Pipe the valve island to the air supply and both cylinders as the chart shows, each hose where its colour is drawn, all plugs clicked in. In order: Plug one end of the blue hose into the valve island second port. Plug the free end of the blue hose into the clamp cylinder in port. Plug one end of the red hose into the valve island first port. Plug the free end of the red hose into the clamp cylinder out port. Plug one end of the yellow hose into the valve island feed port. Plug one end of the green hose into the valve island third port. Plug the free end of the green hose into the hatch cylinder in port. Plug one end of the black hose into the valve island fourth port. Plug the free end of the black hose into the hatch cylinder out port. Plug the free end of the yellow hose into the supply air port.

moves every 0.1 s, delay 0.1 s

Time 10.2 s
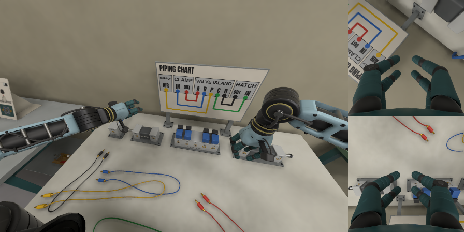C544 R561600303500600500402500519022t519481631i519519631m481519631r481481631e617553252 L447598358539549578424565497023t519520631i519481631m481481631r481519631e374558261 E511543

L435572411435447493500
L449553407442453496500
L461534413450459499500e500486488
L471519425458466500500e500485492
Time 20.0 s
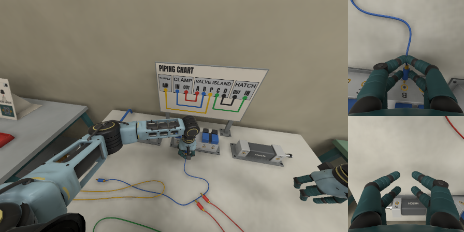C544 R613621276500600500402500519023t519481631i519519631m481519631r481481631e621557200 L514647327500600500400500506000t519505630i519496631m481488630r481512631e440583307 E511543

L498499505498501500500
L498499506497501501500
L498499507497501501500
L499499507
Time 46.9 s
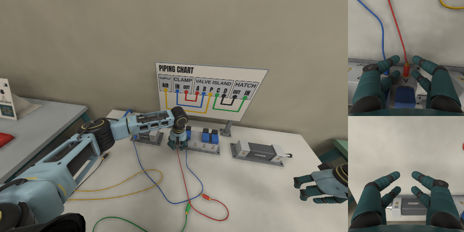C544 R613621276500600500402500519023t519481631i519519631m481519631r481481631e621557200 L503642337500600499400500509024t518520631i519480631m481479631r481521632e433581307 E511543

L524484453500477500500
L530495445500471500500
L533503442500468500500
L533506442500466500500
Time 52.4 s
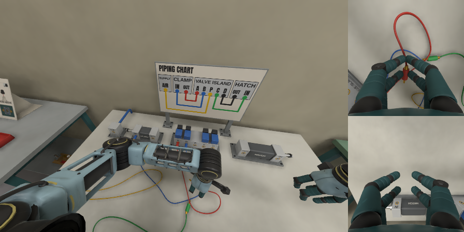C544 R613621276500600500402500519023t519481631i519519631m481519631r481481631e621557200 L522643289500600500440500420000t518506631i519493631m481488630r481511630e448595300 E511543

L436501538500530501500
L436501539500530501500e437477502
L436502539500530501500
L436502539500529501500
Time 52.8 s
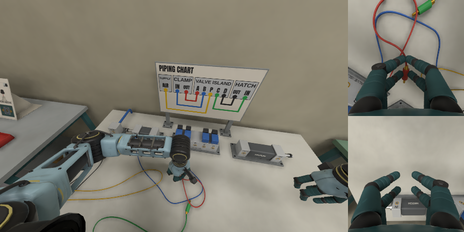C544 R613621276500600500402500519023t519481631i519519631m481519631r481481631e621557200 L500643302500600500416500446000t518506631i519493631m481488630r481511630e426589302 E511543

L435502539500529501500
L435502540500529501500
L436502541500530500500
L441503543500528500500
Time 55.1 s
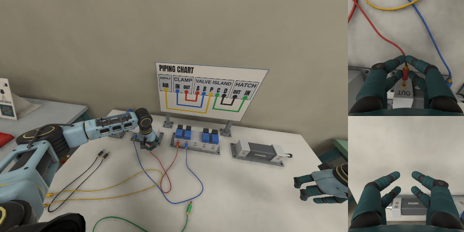C544 R614621276500600500402500519023t519481631i519519631m481519631r481481631e621557200 L464647340500600499400500507000t518505631i519493631m481488630r481511630e402577297 E511543

L500499504500500500500e504497504
L500500504
L500500505
L500499506
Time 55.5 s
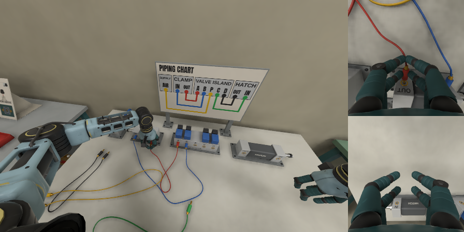C544 R614621276500600500402500519023t519481631i519519631m481519631r481481631e621557200 L464646342500600499400500507000t518505631i519493631m481488630r481511630e403576298 E511543

L501499506
L501499507
L501500509
L502500511
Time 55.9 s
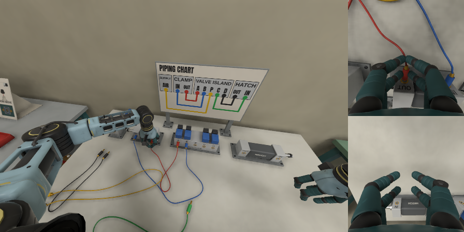C544 R614620276500600500402500519023t519481631i519519631m481519631r481481631e622557200 L464646344500600499400500507000t518505631i519493631m481488630r481511630e405577299 E511543

L502500511
L501499510
L501500507
L500500502
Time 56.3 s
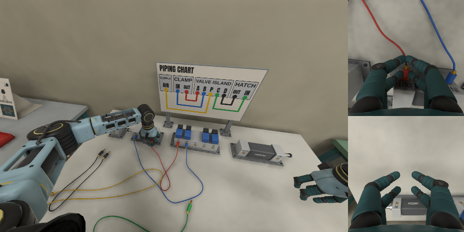C544 R614620276500600500402500519023t519481631i519519631m481519631r481481631e622557201 L465647347499600498400500507000t518505631i519493631m481488630r481511630e407577301 E511543

L499500499
L499500498
L499499497
L499499497
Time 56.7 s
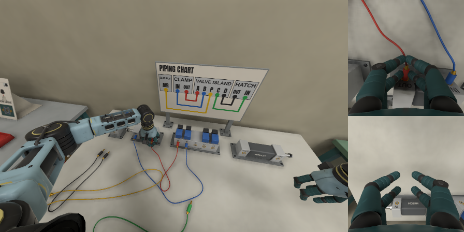C544 R614621276500600500402500519023t519481631i519519631m481519631r481481631e622557200 L465647346500600499400500507000t518505631i519493631m481488630r481511630e406577299 E511543

hold
hold
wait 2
L500500498t500476485i500534475m500533479r500467479
L500500499t500490493i500518488m500519490r500482490
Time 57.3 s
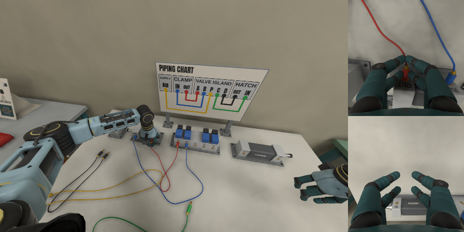C544 R614621275500600500402500519023t519481631i519519631m481519631r481481631e621557199 L464646345500600499400500507000t518505631i519493631m481488630r481511630e405577299 E511543

Lt500508499i500496498m500500499r500501499
Lt500513500i500488500m500493501r500508501
Lt500515501i500486501m500492501r500509501
L499498499t500510501i500487501m500492501r500508501
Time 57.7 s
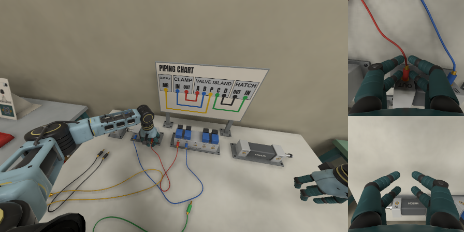C544 R614621276500600500402500519023t519481631i519519631m481519631r481481631e621557200 L465647345500600499400500507012t519515631i519487630m481484630r481515631e406577299 E511543

L499489498t500503500i500495500m500497500r500503500
L497478495500498500500t500499500i500500499
L486471486500494500500i500502500m500501500r500499500
L473471476500489500500
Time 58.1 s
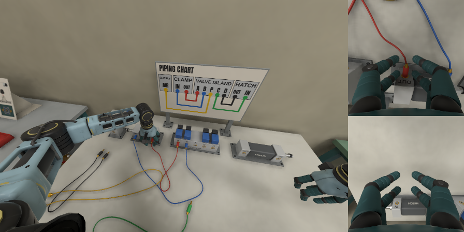C544 R614621276500600500402500519023t519481631i519519631m481519631r481481631e621557200 L464642344500600499400500506025t519520631i519479631m481480631r481520631e405576299 E511543

L460480467500482500500
L451491462499477500500
L447499460499474500500
L446503460499473501500
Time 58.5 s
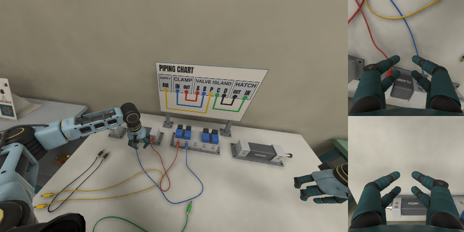C544 R614621276500600500402500519023t519481631i519519631m481519631r481481631e622557200 L451636334500600500401500485023t519520631i519480631m481480631r481520631e392572290 E511543

L446504460499473501500
L446504461499473501500
L445504461499473500500
L445503460499473500500
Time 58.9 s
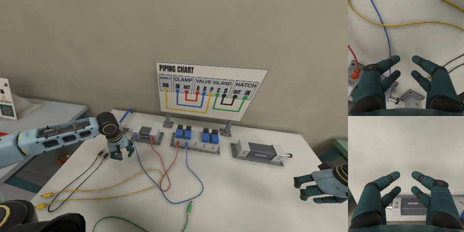C544 R614621276500600500402500519023t519481631i519519631m481519631r481481631e622557200 L433637321500600500411500455023t519520631i519480631m481480631r481520631e379565273 E511543

L445503461499473500500
L445503461499473500500
L445504462500473500500e495470447
L445503462500473501500e499472447
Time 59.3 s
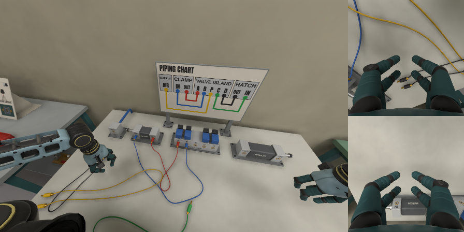C544 R614620276500600500402500519023t519481631i519519631m481519631r481481631e622557200 L414639308500600499430500429023t519520631i519480631m481480631r481520631e373554254 E511543

L445503462500473501500e503475449
L445503462500473500500
L444504463500473500500
L444504463500474500500
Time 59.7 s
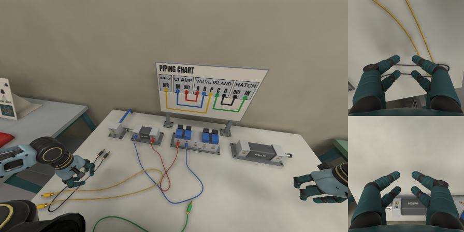C544 R614621276500600500402500519023t519481631i519519631m481519631r481481631e622557201 L395640295501600500456500410023t519520631i519480631m481480631r481520631e373545237 E511543

L444504463499474501500
L444505464499474501500
L447508466500475501500
L451510468500476501500e506499483
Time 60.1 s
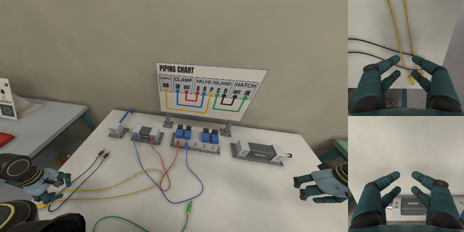C544 R614621276500600500402500519023t519481631i519519631m481519631r481481631e622557201 L376642283501600499486500401023t519520631i519480631m481480631r481520631e377539225 E511543

L459511474500480501500
L468510480500485501500
L480507487500491500500
L490504493500495500500
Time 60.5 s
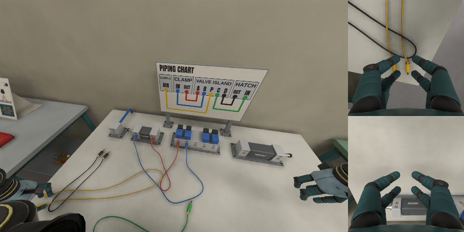C544 R614620276500600500402500519023t519481631i519519631m481519631r481481631e622557201 L363645275500600500509500400023t519520631i519480631m481480631r481520631e378539221 E511543

hold
hold
hold
L497501498499498504500
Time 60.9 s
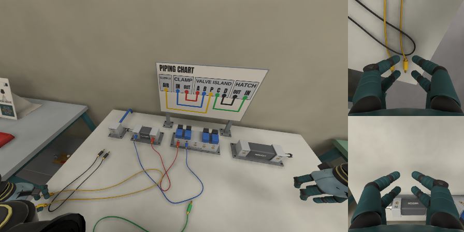C544 R614620276500600500402500519023t519481631i519519631m481519631r481481631e622557201 L361646274500600500512500401023t519520631i519480631m481480631r481520631e378539221 E511543

L493503497498496507500
L487505497497493513500
L484507497496491517500
L483511497496490520500
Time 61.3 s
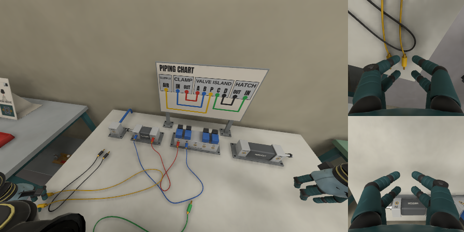C544 R614620276500600500402500519023t519481631i519519631m481519631r481481631e622557201 L358647273491600497517499401023t519520631i519480631m481480631r481520631e378538222 E511543

L485515497496490520500
L490516498497492516500
L495516500498494512500
L502511501
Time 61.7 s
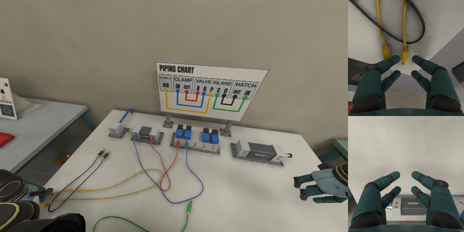C544 R614620276500600500402500519023t519481631i519519631m481519631r481481631e622557200 L353652272471595491528499404023t519520631i519480631m481480631r481520631e375539229 E511543

L508506502
L515501504
L520500505
L522500506
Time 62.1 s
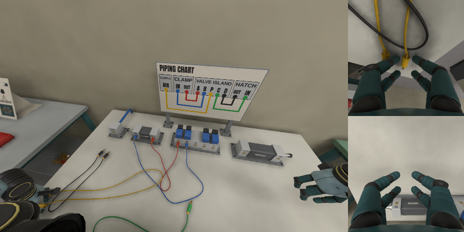C544 R614620276500600500402500519023t519481631i519519631m481519631r481481631e622557201 L356654273467594489530500405023t519520631i519480631m481480631r481520631e374542233 E511543

L522501506
L519501506
L515501504501500499500e499505500
L507501502502500495500
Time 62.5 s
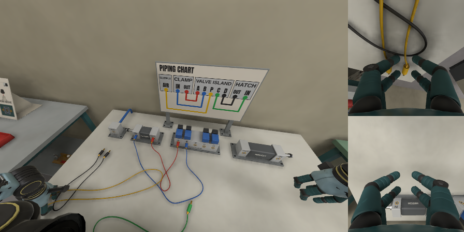C544 R614620276500600500402500519023t519481631i519519631m481519631r481481631e622557201 L363655275467594489530500405023t518519631i519481631m481480631r481520631e374543234 E511543

L499503499503500490500
L492504496505500483500
L488505495506500479500
L486505496507500479500
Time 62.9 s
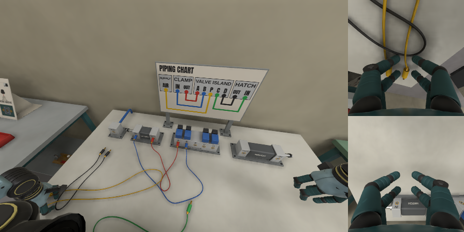C544 R614621276500600500402500519023t519481631i519519631m481519631r481481631e622557201 L363655275480598493530499405022t519519631i519481631m481480631r481520631e374542232 E511543

L487505497506500483500
L490504498505500489500
Lt500501500
L497502499501500498500i500498501
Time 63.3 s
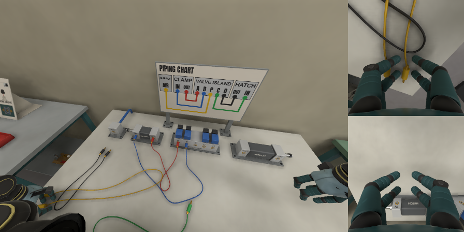C544 R614621276500600500402500519023t519481631i519519631m481519631r481481631e622557201 L360656274499600499530500405022t519519631i519481631m481480631r481520631e375542229 E511543

hold
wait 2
Lt500495500i500504500m500505500r500495500
hold
Lt500495500i500505500
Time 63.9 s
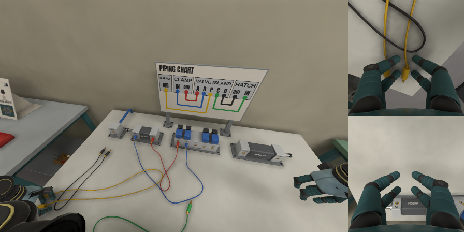C544 R614621276500600500402500519023t519481631i519519631m481519631r481481631e622557201 L360656274500600500530500405022t519519631i519481631m481481631r481519631e375543228 E511543

Lt500495500i500505500m500505500r500495500
Lt500495500i500505500m500505500r500495500
Lt500495500i500505500m500505500r500495500
Lt500495500i500505500m500499500r500501500
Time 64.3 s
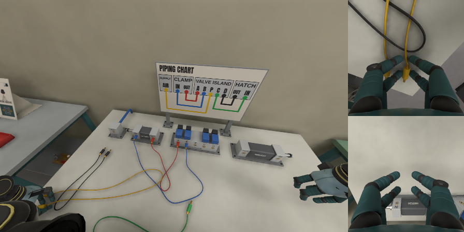C544 R614621276500600500402500519023t519481631i519519631m481519631r481481631e622557201 L360656274500600500530500405009t519512631i519487631m481486631r481515631e375543228 E511543

Lt500495500i500505500r500501499
Lt500495500i500505500m500500499
Lt500495500i500505500
Lt500494500i500506500
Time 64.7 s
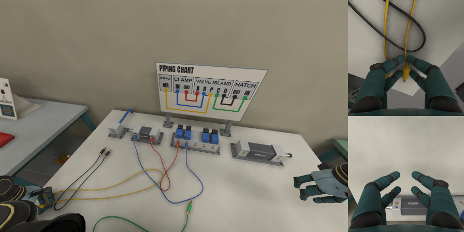C544 R614621276500600500402500519023t519481631i519519631m481519631r481481631e622557201 L360656274500600500530500405002t519508632i519490632m481485631r481515631e375543228 E511543

Lt500494497i500509496m500507498r500493498
Lt500483491i500525486m500523490r500477490
Lt500474483i500537474m500535479r500465479
Lt500471481i500540470m500537475r500463475
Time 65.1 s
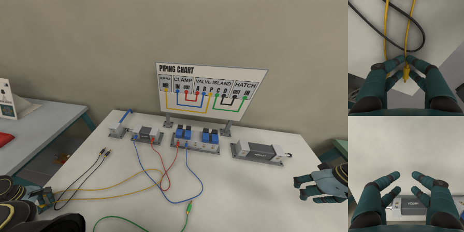C544 R614621276500600500402500519023t519481631i519519631m481519631r481481631e622557201 L360656274500600500530500404000t519507632i519491632m481488630r481513630e375543228 E511543

hold
Lr500464476
hold
L499501500
L500494500
L500485499
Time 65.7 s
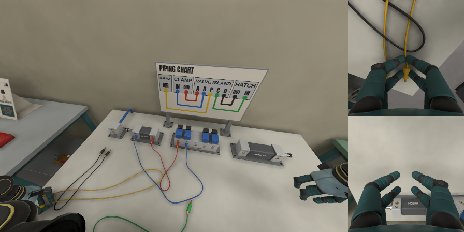C544 R614621276500600500402500519023t519481631i519519631m481519631r481481631e622557201 L360656274500600500530500404000t519507632i519492631m481489630r481512630e375542228 E511543

L501473499
L501465498e510487479
L501466499
L500472499
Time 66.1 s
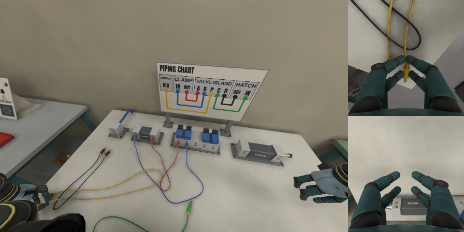C544 R614620276500600500402500519023t519481631i519519631m481519631r481481631e622557200 L360649274500600500530500404000t519507632i519492631m481489630r481512630e377539224 E511543

L499483500
L499491500
hold
hold
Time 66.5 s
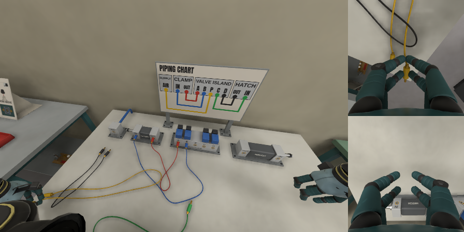C544 R614621276500600500402500519023t519481631i519519631m481519631r481481631e622557201 L360642274500600500530500404000t519506631i519492631m481489630r481512630e379536220 E511543

hold
L510499503500503500500
L522500507500507500500
L538500514500513500500
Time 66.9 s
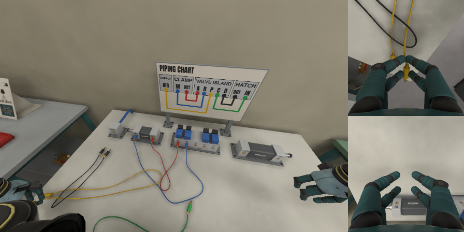C544 R614620276500600500402500519023t519481631i519519631m481519631r481481631e622557201 L362641274500600500528500404000t519506631i519492631m481489630r481512630e379536220 E511543

L551500519500517500500
L560499523500520499500
L566499524500522499500e492507520
L567499525500523499500i500538471e489513523
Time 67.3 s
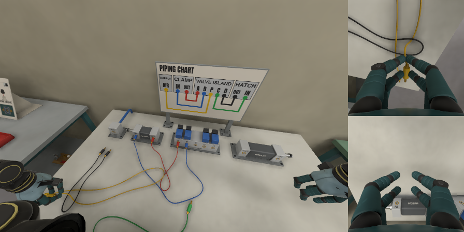C544 R614621276500600500402500519023t519481631i519519631m481519631r481481631e622557201 L379641281500600499508499400000t519504631i519494631m481489630r481512630e378535223 E511543

L567500525500523500500t500475483e488518531
L566499526500523500500e487522536
L567500526500523499500
L567499526501523499500
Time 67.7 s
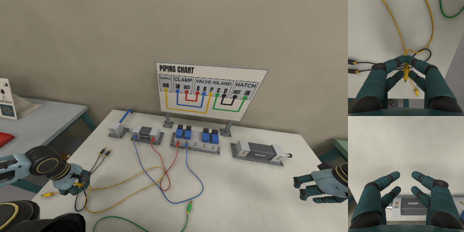C544 R614621276500600500402500519023t519481631i519519631m481519631r481481631e622557201 L402641290499600499481499402000t519504630i519494631m481489630r481512630e374540233 E511543

L566499526501523499500
R500500499 L565499526501523499500
L566499525500523499500
L566500524500523499500
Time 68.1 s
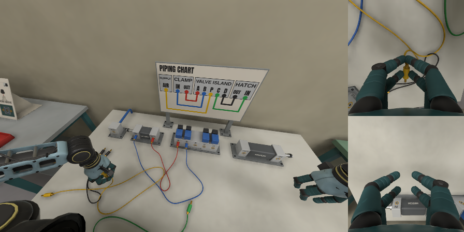C544 R614621276500600500402500519023t519481631i519519631m481519631r481481631e622557200 L425641299500600499455499411000t519504630i519494631m481489630r481512630e372552251 E511543

L567500523500523499500
L567500519501523499500
L568501515501523500500e538536559
L569502511501523500500
